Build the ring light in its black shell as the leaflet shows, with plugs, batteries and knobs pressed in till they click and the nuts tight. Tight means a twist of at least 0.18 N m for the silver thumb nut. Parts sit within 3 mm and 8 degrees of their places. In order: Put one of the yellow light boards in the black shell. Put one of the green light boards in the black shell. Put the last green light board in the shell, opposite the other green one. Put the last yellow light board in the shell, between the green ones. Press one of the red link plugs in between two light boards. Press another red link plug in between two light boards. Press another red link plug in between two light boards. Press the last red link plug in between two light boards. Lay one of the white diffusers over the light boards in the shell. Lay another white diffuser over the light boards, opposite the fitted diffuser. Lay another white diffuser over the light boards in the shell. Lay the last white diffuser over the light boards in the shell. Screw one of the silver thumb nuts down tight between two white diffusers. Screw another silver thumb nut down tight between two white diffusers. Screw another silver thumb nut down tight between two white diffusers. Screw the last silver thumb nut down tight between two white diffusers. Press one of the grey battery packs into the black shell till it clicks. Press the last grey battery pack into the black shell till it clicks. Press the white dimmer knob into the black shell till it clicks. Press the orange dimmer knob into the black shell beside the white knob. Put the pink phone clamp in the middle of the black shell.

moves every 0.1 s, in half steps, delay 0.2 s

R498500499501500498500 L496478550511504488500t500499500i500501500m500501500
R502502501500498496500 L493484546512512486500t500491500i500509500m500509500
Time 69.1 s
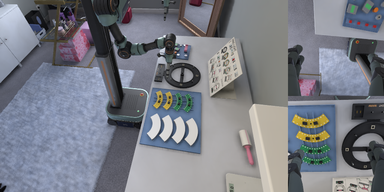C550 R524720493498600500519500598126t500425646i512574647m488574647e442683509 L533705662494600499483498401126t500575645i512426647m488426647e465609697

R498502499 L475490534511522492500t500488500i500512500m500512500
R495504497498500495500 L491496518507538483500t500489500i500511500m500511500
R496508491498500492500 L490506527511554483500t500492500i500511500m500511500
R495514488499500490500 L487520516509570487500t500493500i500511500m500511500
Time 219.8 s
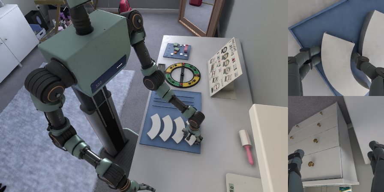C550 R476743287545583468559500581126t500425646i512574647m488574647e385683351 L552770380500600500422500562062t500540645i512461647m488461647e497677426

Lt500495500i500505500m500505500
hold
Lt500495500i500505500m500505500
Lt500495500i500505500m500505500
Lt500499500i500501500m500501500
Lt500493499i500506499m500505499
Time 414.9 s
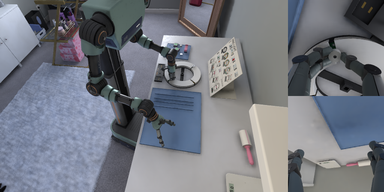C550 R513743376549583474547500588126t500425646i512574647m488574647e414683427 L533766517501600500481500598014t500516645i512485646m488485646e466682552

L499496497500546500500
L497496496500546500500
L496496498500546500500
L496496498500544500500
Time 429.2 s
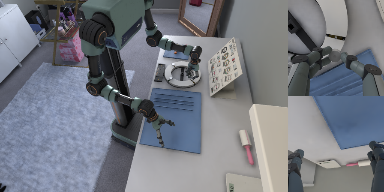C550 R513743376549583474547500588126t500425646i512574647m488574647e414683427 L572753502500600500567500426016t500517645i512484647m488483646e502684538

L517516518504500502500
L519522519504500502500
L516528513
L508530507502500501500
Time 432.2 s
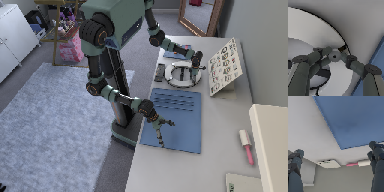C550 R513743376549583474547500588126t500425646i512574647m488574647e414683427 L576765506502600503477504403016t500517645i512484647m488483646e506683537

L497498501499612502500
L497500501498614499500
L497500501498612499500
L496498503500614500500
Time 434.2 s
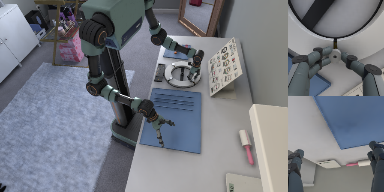C550 R513743376549583474547500588126t500425646i512574647m488574647e414683427 L577765507496600501596504527016t500517645i512485646m488483646e510682538

L498500499499568502500
L498500499500526500500
hold
L499498502500500500500
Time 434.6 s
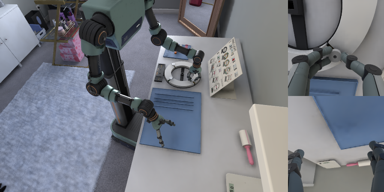C550 R513743376549583474547500588126t500425646i512574647m488574647e414683427 L577765507496600503597504477016t500517645i512485646m488483646e510682537

hold
Lt500491497i500507498m500507498
L497500501500496500500t500497499i500502499m500503499
L497500501498484499500t500501500i500499500m500499500
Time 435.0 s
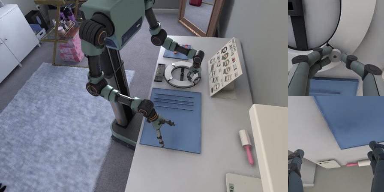C550 R513743376549583474547500588126t500425646i512574647m488574647e414683427 L577765507496600503597504477016t500517645i512485647m488483646e510682537

L499500502498448499500t500502500i500498500m500498500
L499500502501410498500t500503500i500497500m500498500
L499498502501394498500t500502500m500498500
L497498501499390497500m500499500
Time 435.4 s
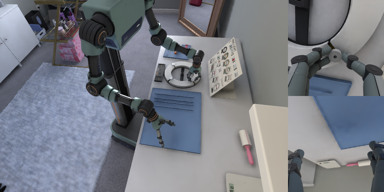C550 R513743376549583474547500588126t500425646i512574647m488574647e414683427 L577765507496600501599503514020t500519645i512482647m488481646e510682538

L496496503499386497500m500501500
L496498503501390498500i500498500m500501500
L497498501503388499500m500500501
L498498499503388499500t500501500i500499500m500499500
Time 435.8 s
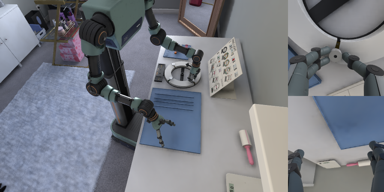C550 R513743376549583474547500588126t500425646i512574647m488574647e414683427 L576765507498600499565502576023t500521645i512481647m488481646e509682539

L497498501501388498500m500499500
L496498500501388498500
L497498501503388499500
L498498499500390500500
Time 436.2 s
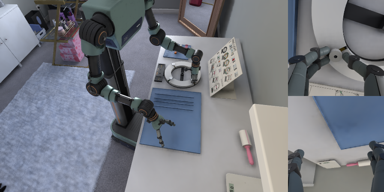C550 R513743376549583474547500588126t500425646i512574647m488574647e414683427 L576765507500600500478500597024t500522645i512480647m488480646e507682539

L498498499500386500500
L497498501500388500500
L497498501500390500500
L499498502500388500500
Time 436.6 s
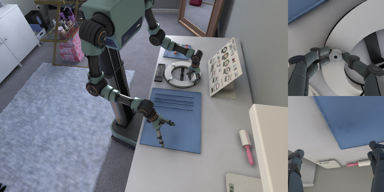C550 R513743376549583474547500588126t500425646i512574647m488574647e414683427 L576765506500600500419500558025t500522645i512480647m488480646e507682539

L500498500500390500500
L498498499500390500500
L498498499500390500500
L500500500500388500500
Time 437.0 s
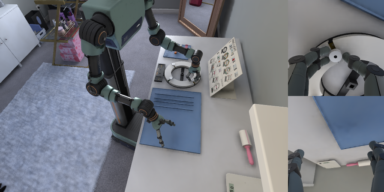C550 R513743376549583474547500588126t500425646i512574647m488574647e414683427 L576765506500600500405499470025t500522645i512480647m488480646e507682539

L500500500500386500500
L500498500500386500500
L500496500500388500500
L500498500502390501500
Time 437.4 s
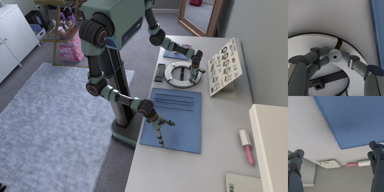C550 R513743376549583474547500588126t500425646i512574647m488574647e414683427 L576765506500600499459499409025t500522645i512480647m488480646e507682539

L500498500502388501500
L499498502500390500500
L499498502501390498500
L499498502501398498500
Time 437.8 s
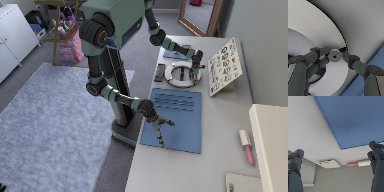C550 R513743376549583474547500588126t500425646i512574647m488574647e414683427 L576765506499600500540500408025t500522645i512480647m488480646e508682538

L499498502500434500500
hold
hold
hold
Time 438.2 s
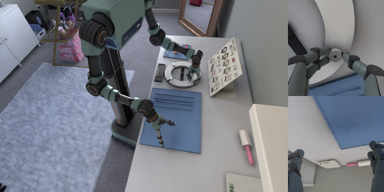C550 R513743376549583474547500588126t500425646i512574647m488574647e414683427 L576765506500600500579500438025t500522645i512480647m488480646e508682538

L498498499t500495500i500505500m500505500
hold
Lt500495500i500505500
Lt500499500i500500499m500505500
L499498502500512500500t500497499i500503499m500502500
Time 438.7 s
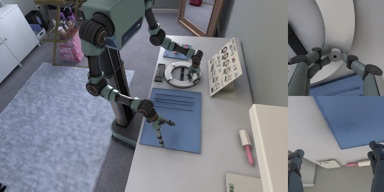C550 R513743376549583474547500588126t500425646i512574647m488574647e414683427 L576765506500600500578500438018t500518646i512482647m488483647e508682538

L499498502500532500500t500492497i500507498m500505498
L498500499500562500500t500490496i500509497m500506497
L498500499500592500500
L497498501498610499500t500491497i500507498m500506498
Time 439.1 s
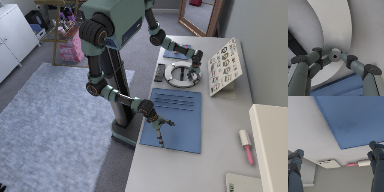C550 R513743376549583474547500588126t500425646i512574647m488574647e414683427 L576765506499600500567500426016t500517645i512484647m488485647e508682538

L497498501498614499500t500490497i500508498m500507498
L497498501500616500500t500489496m500508497
L497498501500616500500t500488495i500510497m500509497
L499498502498616499500t500487495m500510497
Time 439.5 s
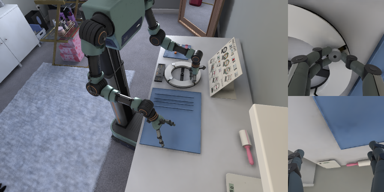C550 R513743376549583474547500588126t500425646i512574647m488574647e414683427 L576765506500600500492500400015t500517645i512484647m488485646e508682538

L499498502498618499500t500489496i500509497m500509497
L499498502500618500500t500487495i500510497m500510497
L500498500500616500500
L500498500500616500500
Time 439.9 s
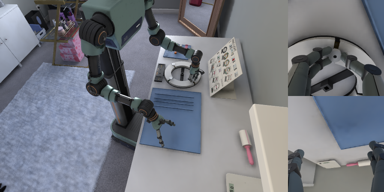C550 R513743376549583474547500588126t500425646i512574647m488574647e414683427 L576765506500600500413500451015t500517645i512484647m488485646e507682538

L500498500498618499500
L500498500498616499500
L500498500500614500500
L500498500500616500500
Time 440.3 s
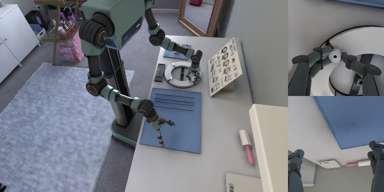C550 R513743376549583474547500588126t500425646i512574647m488574647e414683427 L576765507500600500406500535014t500517645i512485647m488485646e507683539

L500498500500618500500
L500500500500616500500
L500500500500616500500
L501498498500618500500
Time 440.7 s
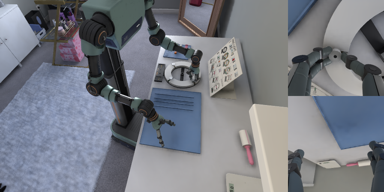C550 R513743376549583474547500588126t500425646i512574647m488574647e414683427 L576765507500600500455500589014t500517645i512485647m488485646e507682539

L499498497500618500500
L499500497500616500500
L498500499500616500500
L498498499500616500500
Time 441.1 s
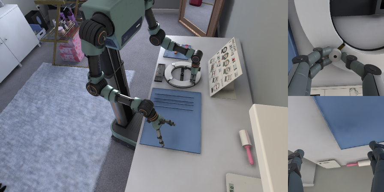C550 R513743376549583474547500588126t500425646i512574647m488574647e414683427 L576766507500600500549500587014t500517645i512485647m488485646e508682539

L498498499500618500500
L498500499500618500500
L498500499500618500500
L498498499500590500500
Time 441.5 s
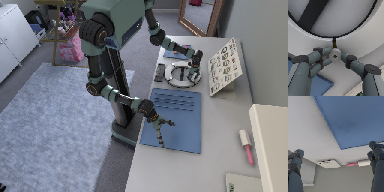C550 R513743376549583474547500588126t500425646i512574647m488574647e414683427 L577766507500600500596500529014t500517645i512485647m488485646e508682539

L498498499500544500500
Lt500489495i500508497m500507497
Lt500491497i500506498m500506498
hold
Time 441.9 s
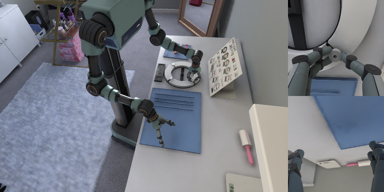C550 R513743376549583474547500588126t500425646i512574647m488574647e414683427 L576766506500600500597500477015t500517645i512484647m488485646e508682538

L497500501500498500500t500495499i500503499m500503499
L497500501500494500500t500499500i500501500m500501500
L497498501500468500500t500501500i500499500m500499500
L499500502500426500500t500502500i500497500m500497500
L499500502500400500500t500503500i500496500m500496500
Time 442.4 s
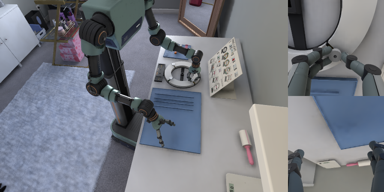C550 R513743376549583474547500588126t500425646i512574647m488574647e414683427 L576765506500600500598500482017t500518646i512484647m488484647e508682538

L499498502500392500500t500503499
L499498502500390500500
L496498503500388500500i500499500
L496498503500386500500m500499500
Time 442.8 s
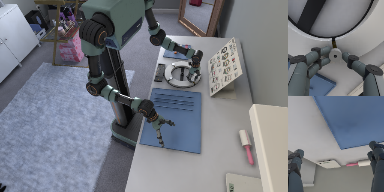C550 R513743376549583474547500588126t500425646i512574647m488574647e414683427 L576766506500600500590500544023t500521646i512480647m488481647e508682538

L497498501500390500500
L500498500500388500500
L497498501500390500500
L497498501500388500500
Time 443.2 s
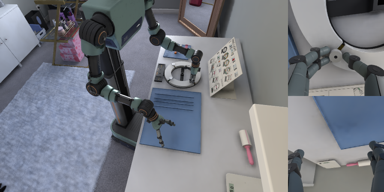C550 R513743376549583474547500588126t500425646i512574647m488574647e414683427 L576766507500600500518500598025t500522645i512480647m488480647e508682539

L497498501500390500500
L498498499500388500500
L498498499500390500500
L498498499500388500500
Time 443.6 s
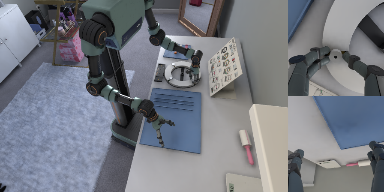C550 R513743376549583474547500588126t500425646i512574647m488574647e414683427 L576766507500600500440500580025t500522645i512479647m488480647e507682539

L497498501500390500500
L497498501500388500500
L500498500500390500500
L500498500500390500500
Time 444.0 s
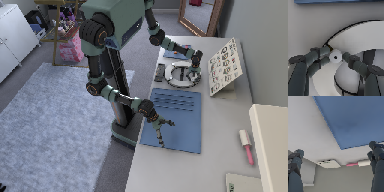C550 R513743376549583474547500588126t500425646i512574647m488574647e414683427 L576766506500600500400500509025t500522645i512479647m488480647e507682539

L498498499500390500500
L498498499500388500500
L500498500500388500500
L500498500500388500500
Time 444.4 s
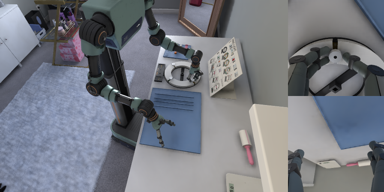C550 R513743376549583474547500588126t500425646i512574647m488574647e414683427 L576766506500600500425500433025t500522645i512479647m488480647e507682538

L499498502500386500500
L499498502500386500500
L501498503500390500500
L502498501502390501500
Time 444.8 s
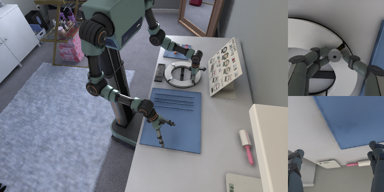C550 R513743376549583474547500588126t500425646i512574647m488574647e414683427 L576766506500600499500499400025t500522645i512479647m488480647e507682538

L500498500502390501500
L498500499500412500500
L497500501500458500500
hold
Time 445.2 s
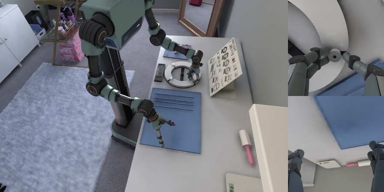C550 R513743376549583474547500588126t500425646i512574647m488574647e414683427 L577765506500600500566500425025t500522645i512479647m488480647e508682538

hold
L499498502
Lt500496501i500506500m500506500
hold
Lt500495500i500506499
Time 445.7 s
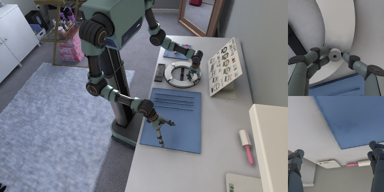C550 R513743376549583474547500588126t500425646i512574647m488574647e414683427 L576766506499600500579500438025t500522645i512479647m488480647e508682538

Lt500494499i500501499m500501499
Lt500496498i500505498m500503498
Lt500492497i500509497m500507497
Lt500489495i500512496m500511496
Lt500491497i500510497m500509498
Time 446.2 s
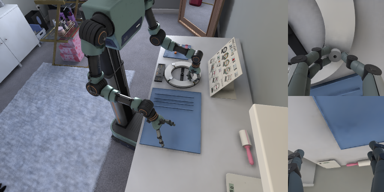C550 R513743376549583474547500588126t500425646i512574647m488574647e414683427 L576766506499600500579501438017t500517645i512483647m488484646e508682538

L497498501498512499500m500508498
L498498499498532499500m500507498
L498498499500562500500
L498498499500592500500
L498498499500612500500
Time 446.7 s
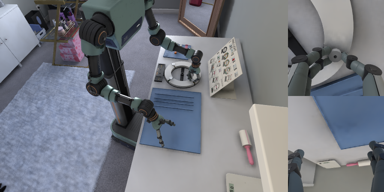C550 R513743376549583474547500588126t500425646i512574647m488574647e414683427 L576766506500600500567500426016t500517645i512483647m488485647e508682538

L497496501500616500500t500490496
L497496501498618499500t500489496i500510497m500508497
L497498501498618499500t500488495i500511496m500509496
L497498501498616499500t500487495m500510496
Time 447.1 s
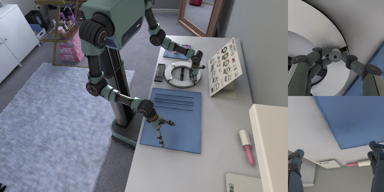C550 R513743376549583474547500588126t500425646i512574647m488574647e414683427 L576766506499600500504500400016t500517645i512483647m488485647e508682538

L497496501500618500500i500511496
L497496501500616500500
L500496500500616500500
L499496502498618499500
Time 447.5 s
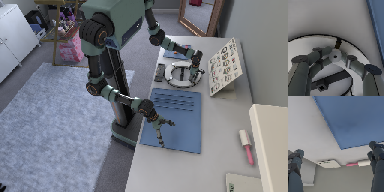C550 R513743376549583474547500588126t500425646i512574647m488574647e414683427 L576766506500600500419500441015t500517645i512484647m488485646e507682538

L499496502498616499500
L500496500500614500500
L500496500500618500500
L500496500500618500500
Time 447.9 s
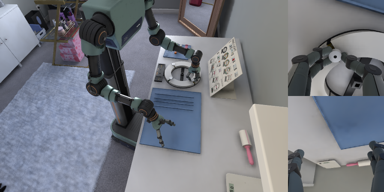C550 R513743376549583474547500588126t500425646i512574647m488574647e414683427 L576766507500600500403500523015t500517645i512484647m488486646e507682539

L500496500500616500500
L498496499500616500500
L498496499498616499500
L498496499498618499500
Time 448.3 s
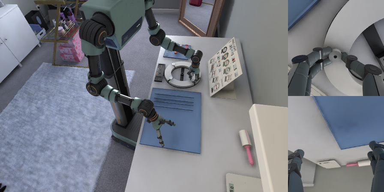C550 R513743376549583474547500588126t500425646i512574647m488574647e414683427 L576766507500600500455500589015t500517645i512484647m488486646e507682539

L498496499500616500500
L498496499500616500500
L498496499500618500500
L498496499500616500500
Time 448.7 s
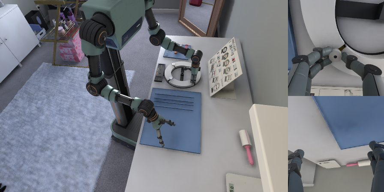C550 R513743376549583474547500588126t500425646i512574647m488574647e414683427 L576766507500600500540500592015t500517645i512484647m488486646e508682539

L498496499500614500500
L498496499500616500500
L498496499500616500500
L498496499498592499500
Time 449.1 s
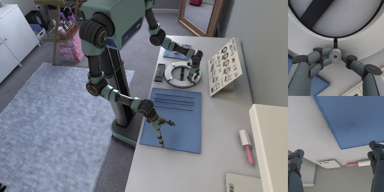C550 R513743376549583474547500588126t500425646i512574647m488574647e414683427 L576766507499600500596500530015t500517645i512484647m488486646e508682538

L498496499498544499500
hold
L497496501500502500500
hold
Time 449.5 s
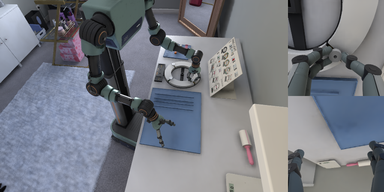C550 R513743376549583474547500588126t500425646i512574647m488574647e414683427 L576766506500600500598500478015t500517645i512484647m488486646e508682538

hold
L497496501501494498500t500493498i500505499m500505499
L497496501501484498500t500501500i500501500m500501500
L497496501500448500500t500502500i500499500m500499500
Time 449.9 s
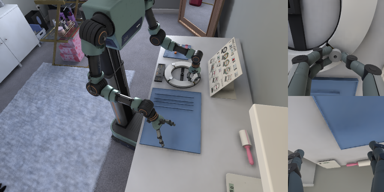C550 R513743376549583474547500588126t500425646i512574647m488574647e414683427 L576766506500600500597500478015t500517645i512484647m488486646e508682538

L499496502500410500500t500502500i500497500m500497500
L499498502500392500500t500502499i500496499m500496499
L499498502500390500500
L499498502500388500500i500498500
